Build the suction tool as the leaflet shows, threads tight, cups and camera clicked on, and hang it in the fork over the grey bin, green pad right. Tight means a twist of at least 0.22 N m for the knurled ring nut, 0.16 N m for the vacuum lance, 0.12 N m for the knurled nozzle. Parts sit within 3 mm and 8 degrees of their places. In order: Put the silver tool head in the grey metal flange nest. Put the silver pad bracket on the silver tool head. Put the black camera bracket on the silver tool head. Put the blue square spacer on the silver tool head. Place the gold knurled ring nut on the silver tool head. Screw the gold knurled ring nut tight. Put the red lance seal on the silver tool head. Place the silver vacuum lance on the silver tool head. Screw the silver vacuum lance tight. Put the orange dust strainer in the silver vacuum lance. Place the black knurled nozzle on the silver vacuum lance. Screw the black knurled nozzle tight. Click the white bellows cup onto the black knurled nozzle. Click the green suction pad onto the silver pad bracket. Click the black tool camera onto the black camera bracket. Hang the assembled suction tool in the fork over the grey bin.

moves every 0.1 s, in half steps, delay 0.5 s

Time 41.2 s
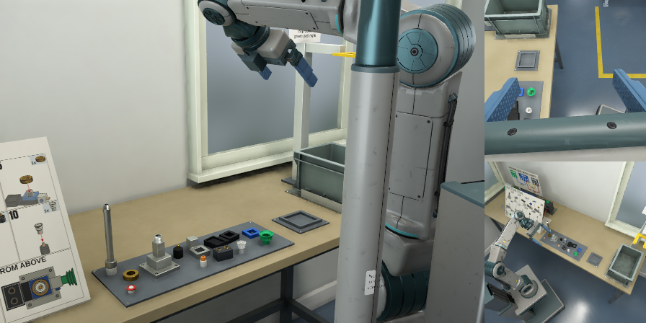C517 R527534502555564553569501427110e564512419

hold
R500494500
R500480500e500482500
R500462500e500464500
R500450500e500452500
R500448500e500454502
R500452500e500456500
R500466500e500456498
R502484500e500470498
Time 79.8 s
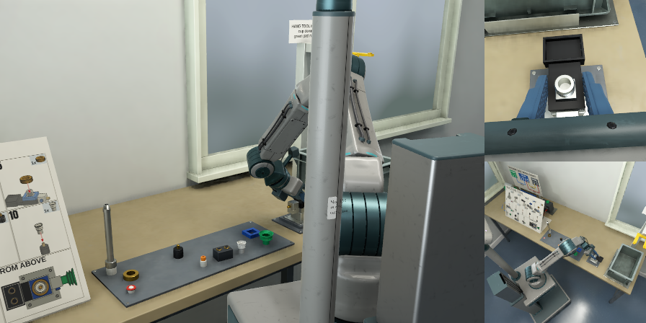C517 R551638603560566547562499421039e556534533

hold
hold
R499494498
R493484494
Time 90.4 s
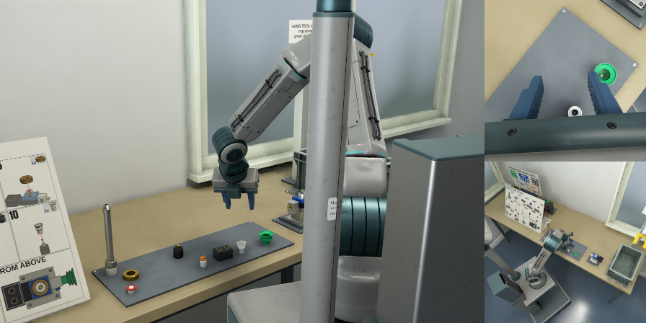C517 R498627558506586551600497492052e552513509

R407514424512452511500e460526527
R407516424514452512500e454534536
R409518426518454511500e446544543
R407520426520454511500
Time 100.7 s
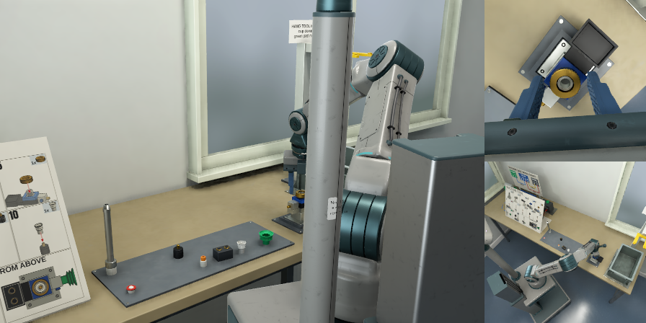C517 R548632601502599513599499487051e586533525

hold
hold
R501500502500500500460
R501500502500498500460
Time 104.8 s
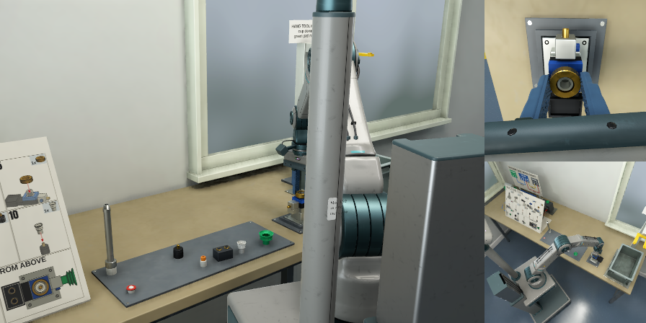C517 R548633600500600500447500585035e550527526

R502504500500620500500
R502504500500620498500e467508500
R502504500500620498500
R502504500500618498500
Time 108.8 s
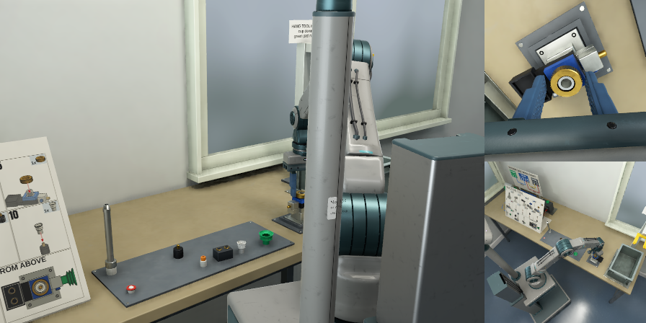C517 R548633600501600500410501456046e561528527

R500500500500388500500
R500502498498388500500
R498500500500386500500
R500500500500386500500
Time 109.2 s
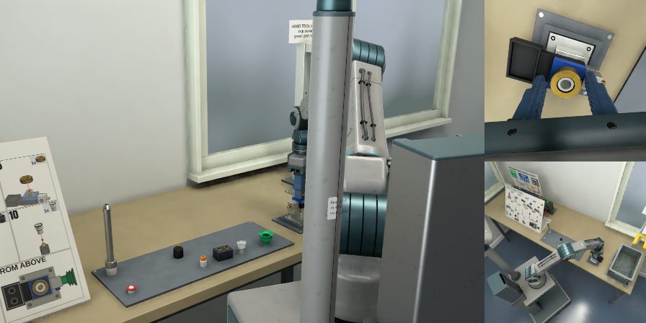C517 R548633600500600500468500405046e568529527

R502500500500386500500
R500500500500386500500
R498502500500386500500
R500500500500386500500
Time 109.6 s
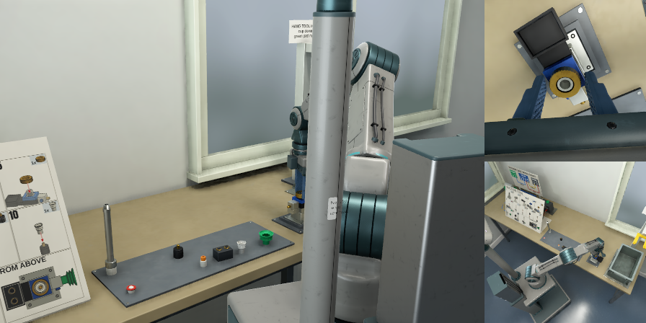C517 R548633600501600500544500410046e575532528

R500500500500388500500
R500500500500400500500e534526506
R500500500500416500500
R500500500500450500500
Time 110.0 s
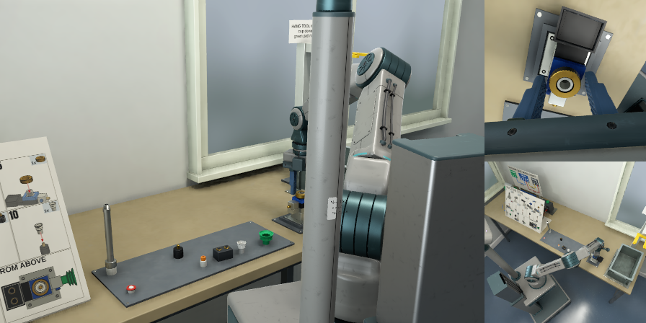C517 R548633600501600500595499468046e582536529

R500500500500480500500
hold
hold
R500500500500500500460
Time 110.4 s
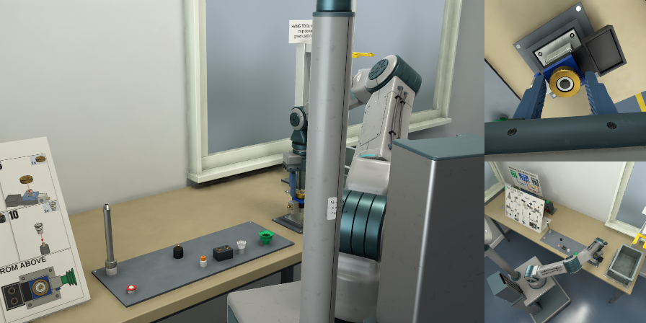C517 R548633600501600500593499536046e588541530

R500500500500500500460
R500500500500500500466
hold
R502500500500506500500
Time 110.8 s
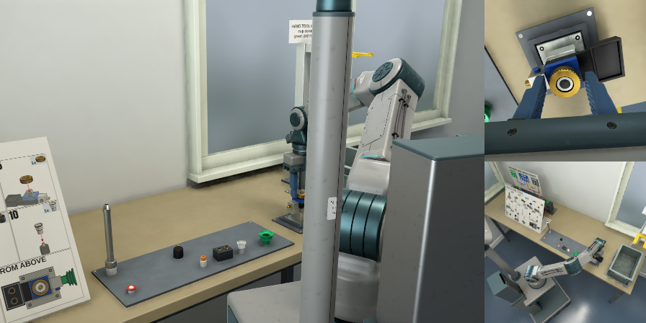C517 R548633600501600500590499544046e589541530

R502500500500530500500
R500502500500562500500
R500502500500590500500
R500502500500606500500
R500502500500612500500
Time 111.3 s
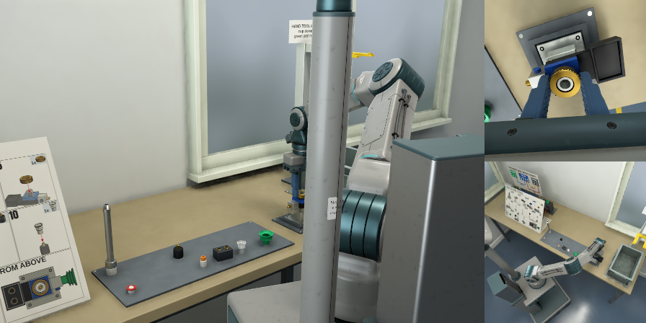C517 R548633600501600500590499543034e589541530

R502502500500614500500
R502502500500614500500
R502502500502616500500
R502502500502616500500
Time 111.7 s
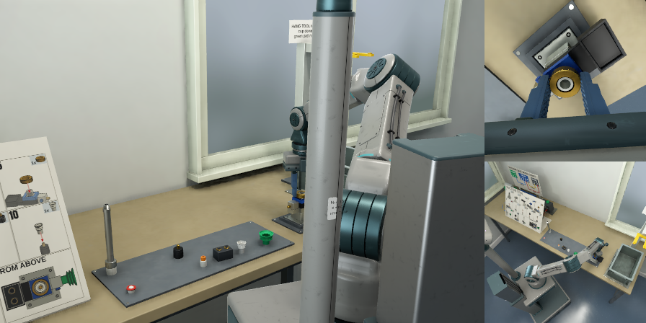C517 R548633600501600500600499490034e584538529

R502502500502614500500
R502502500500614498500e470488497
R500502500500614498500
R502502500502616499500
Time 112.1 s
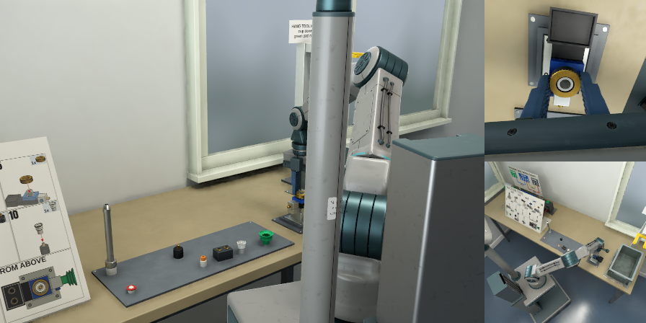C517 R548633600500600500563499422034e577533529

R502502500502616499500
R502502500500614498500
R502502500500614498500
R502500500502614499500
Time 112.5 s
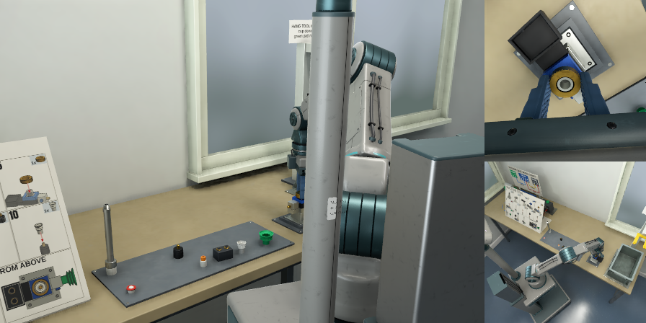C517 R548633600500600500489500401034e571531528

R502500500500614498500
R502500500500614498500
R502500500500616498500
R502500500500616498500
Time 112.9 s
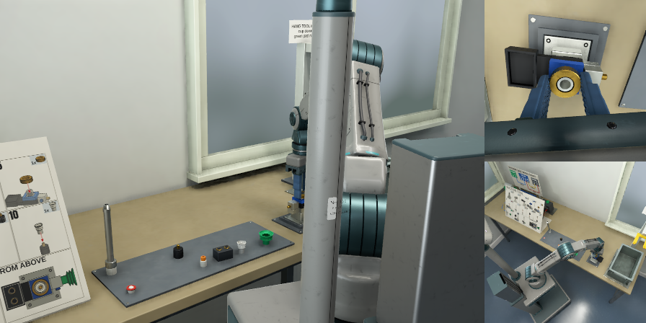C517 R548633600500600500422500438034e563529527

R502500500500614498500
R502500500500614498500
R502500500500614498500
R502500500500614498500
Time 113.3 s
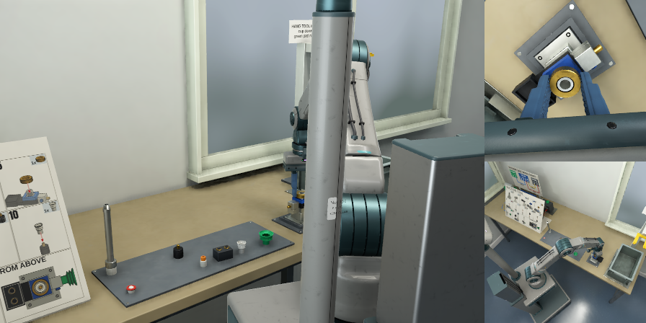C517 R548633600500600500401500512034e556528527

R502500500500614498500e467504500
R502500500500614498500
R502500500500616498500
R500500500500616498500
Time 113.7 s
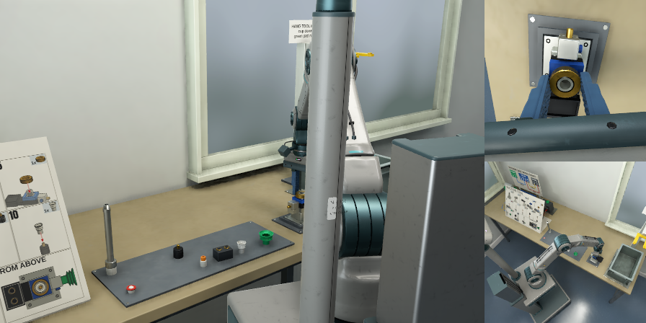C517 R548633600500600500439500579034e548528526

R500500500500614498500
R502500500500614498500
R502500500500614498500
R502500500500614498500
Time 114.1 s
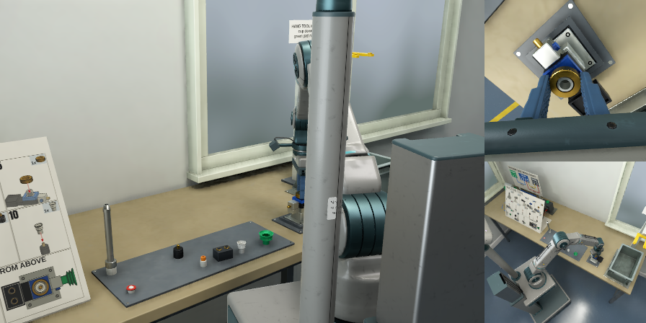C517 R548633600500600500514500599034e542528526

R502500500500612498500
R502500500500602498500
R502500500500584498500
R502500500500552498500
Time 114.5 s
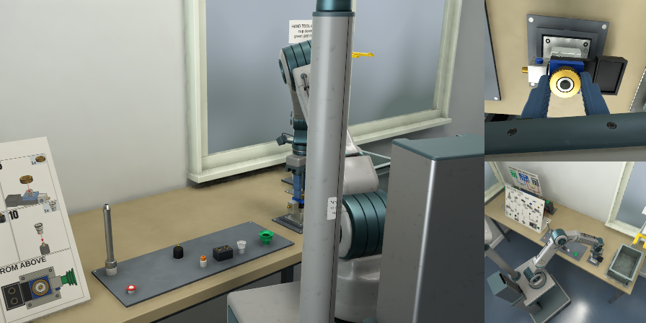C517 R548633600500600500580500560034e534530526

hold
hold
hold
R502500500500498498515
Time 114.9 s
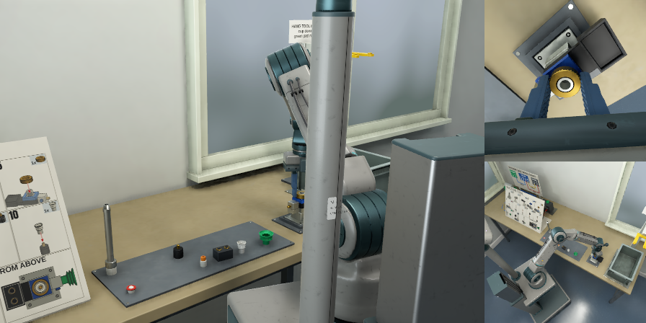C517 R548633600500600500600500494034e528533526

R502500500500498498511
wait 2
R500500500
R498500500500500500500
R498500500500484500500
R500500500500454500500
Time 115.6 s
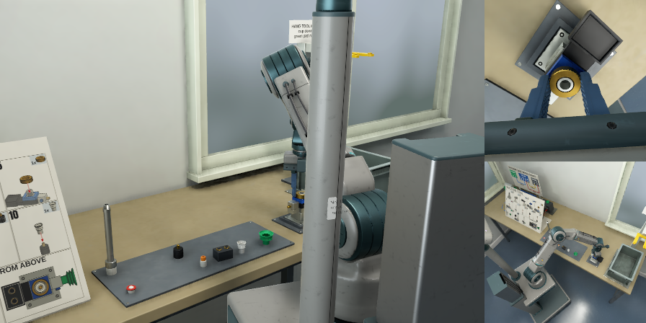C517 R548633600500600500599500485034e527533526

R500500500500422500500
R500500500498402500500
R500500500498390500500
R500500500500386500500
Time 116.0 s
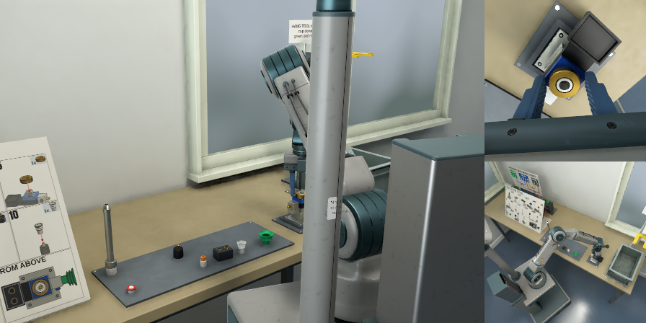C517 R548633600500600500599500485045e527533526

R500498500500386502500
R500498498498386501500
R500500500498386500500
R500500500500386500500
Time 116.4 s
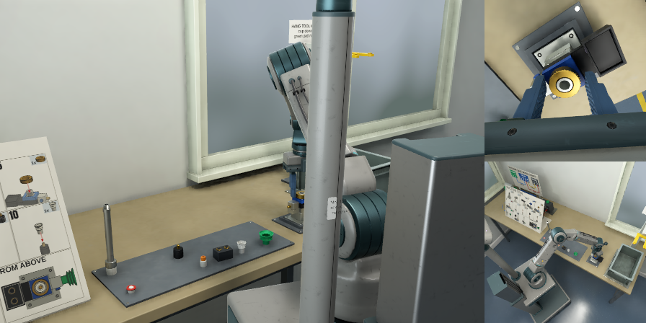C517 R548633600501600500592499539045e532531526

R500500500500386500500
R502500500498386500500
R500500500498386500500
R500498500498386501500
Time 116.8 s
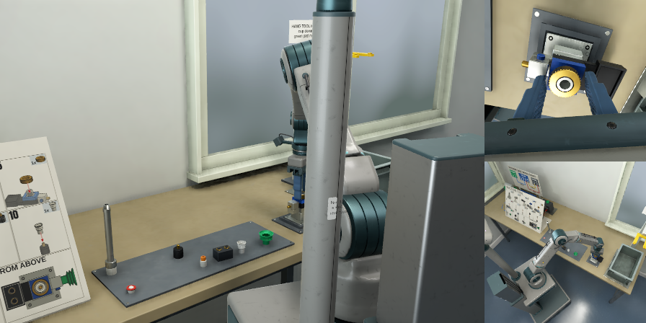C517 R548633600501600499546500589045e538529526

R500500500500386502500
R502500500500386500500
R500500498500386500500
R500498500500386500500
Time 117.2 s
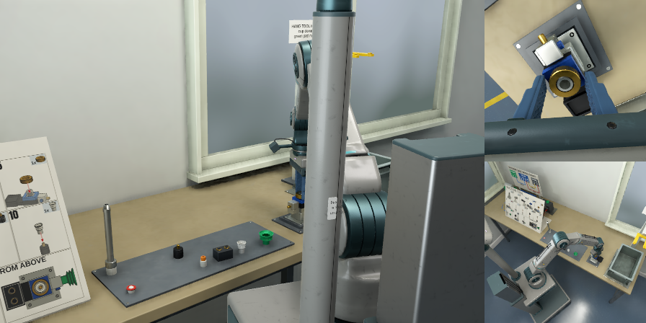C517 R548633600501600500460501592045e546528526

R500500500498386500500
R500500500498386500500
R500500500500386500500
R500500500500386500500
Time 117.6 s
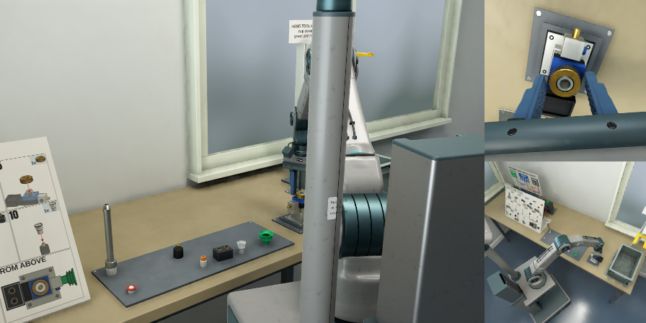C517 R548633600501600500407501536045e553527526

R500502500500386500500
R500502500498386500500
R500500500498386500500e544512505
R500498500500386500500
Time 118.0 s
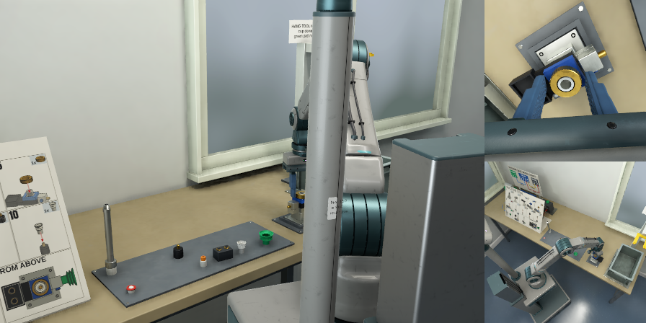C517 R548633600501600500409501459045e560528527

R500500500500386500500
R500502498500386500500
R500500500500386500500
R500500500500386500500
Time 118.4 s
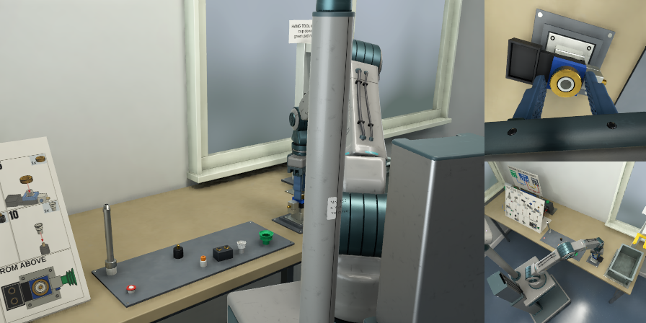C517 R548634600501600500465500406045e567530528

R500500500498386500500
R498500500498386500500
R500500500500386502500
R500500500500386502500
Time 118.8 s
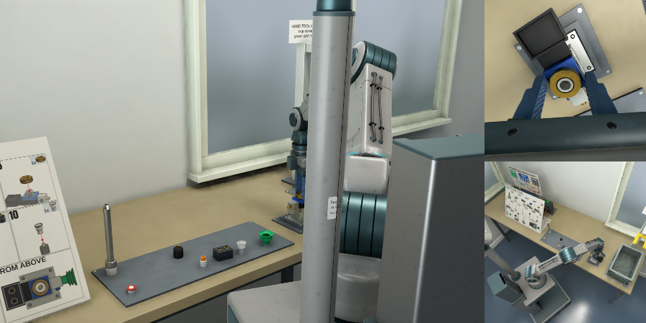C517 R548633600501600500542500409045e575532528

R500500500500392500500
R500500500500406500500
R500500500500432500500
R500500500500466500500
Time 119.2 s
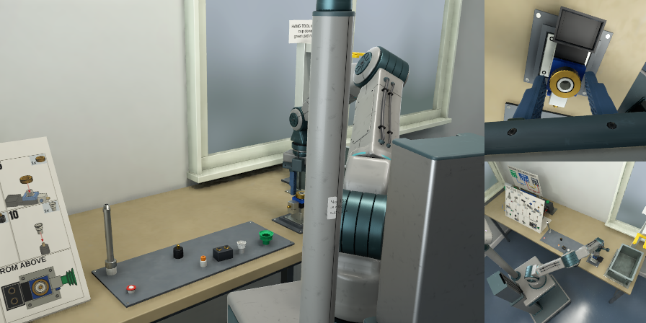C517 R548633600501600500594499466045e582536529

hold
hold
hold
R500500500500500500460
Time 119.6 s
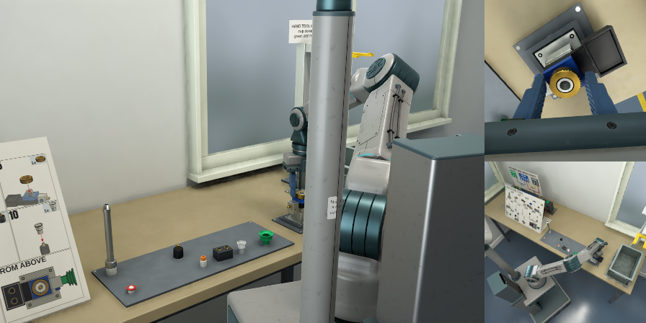C517 R548633600500600500594500535045e587540530

R500500500500500500460
R500500500500500500465
R502500500
R502500500500506500500
